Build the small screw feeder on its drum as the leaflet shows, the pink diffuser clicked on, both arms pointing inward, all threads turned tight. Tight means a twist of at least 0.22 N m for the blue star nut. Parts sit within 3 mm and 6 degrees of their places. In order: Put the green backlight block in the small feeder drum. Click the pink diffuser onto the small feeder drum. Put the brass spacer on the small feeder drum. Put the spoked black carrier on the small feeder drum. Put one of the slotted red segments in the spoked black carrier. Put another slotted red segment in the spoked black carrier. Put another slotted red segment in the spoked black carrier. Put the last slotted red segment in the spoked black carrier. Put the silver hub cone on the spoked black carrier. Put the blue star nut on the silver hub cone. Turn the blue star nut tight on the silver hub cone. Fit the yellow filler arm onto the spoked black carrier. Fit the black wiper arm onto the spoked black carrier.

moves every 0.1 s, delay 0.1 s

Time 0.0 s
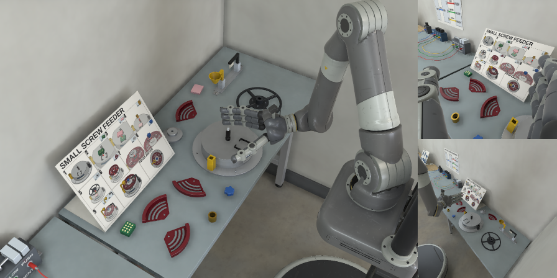C547 R521779507402515486485497599152t500408676i530590678m500590678r470590678e598671505

hold
Ri500503499r500503499
Ri500513494r500513494
Ri500520490r500520490
Ri500528483r500528483
Ri500522485r500522485
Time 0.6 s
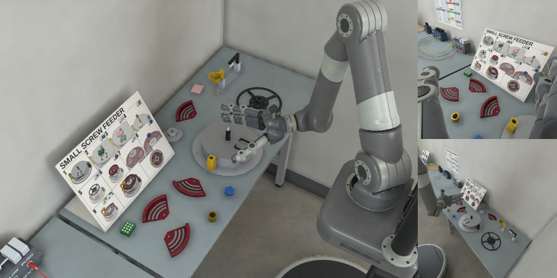C547 R521779507402515486485497599152t500408676i530601673m500590678r470601673e598671505

Ri500512491r500512491
Ri500506495r500506495
Ri500503497r500503497
Rt500501500m500499500
R497500499500495498500t500509500i500502498m500491500r500502498
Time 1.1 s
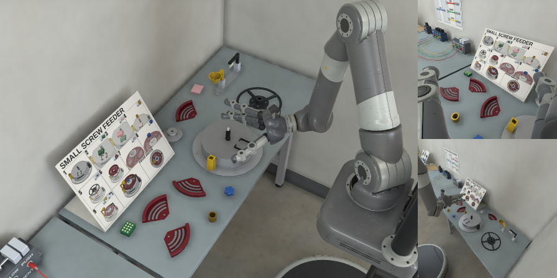C547 R521779507402515486485497599152t500407676i530623659m500590678r470623659e598671505

R492501498501488494500t500512500m500488500
R484502496503480490500t500511500m500489500
R478502494505473487500t500509499m500490499
R475503494508470485500t500507499m500489499
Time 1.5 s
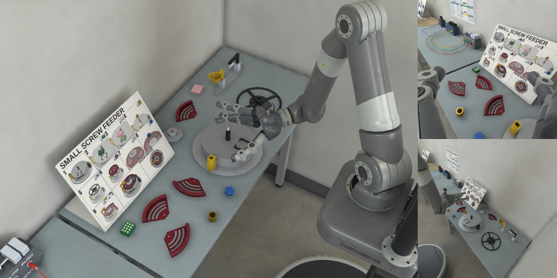C547 R517780505408523469467497595137t500418676i530622660m500578679r470622660e596670502

R474503493510469485500t500507500m500489500
R473503492512469487500t500507500m500488500
R471503491513469489500t500507500m500488500
R470503489514469490500t500508500m500488500
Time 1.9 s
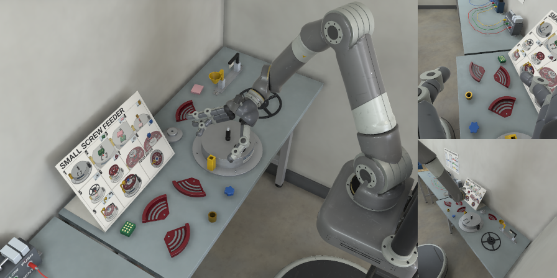C547 R506782501439547437427497568116t500426676i530622660m500565678r470622660e586671498

R469504487516469492500t500508500m500488500
R468505486517469494500t500509500m500488500
R467505486517469496500t500509500m500488500
R466505485517469498500t500510500m500488500
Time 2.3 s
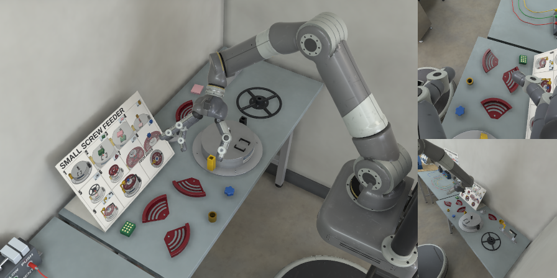C547 R493784496480569430403497525092t500435676i530622660m500550678r470622660e570678496

R465506483518469500500t500510500m500495500
R463507482518469503500t500510500m500495500
R462507480517469505500t500509500
R461507479517469507500t500511500
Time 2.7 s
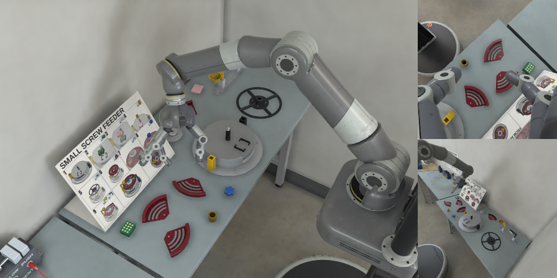C547 R478787489510586449403497475072t500446676i530622660m500541678r470622660e554688489

R458508478516469509500t500511500
R454510477515470511500t500506499i500501499m500489498r500501499
R451511476514471513500i500503497m500499500r500503497
R450511475512474514500t500505499i500502498m500495499r500502498
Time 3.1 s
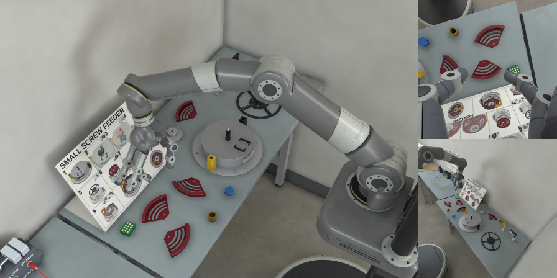C547 R459791480516596478426497433057t500456676i530622660m500537678r470622660e541697476

R450512475509479513500t500502500i500505496m500505501r500505496
R456511479506485511500
R466509485504490508500i500503497r500503497
R480505492502495505500m500502500
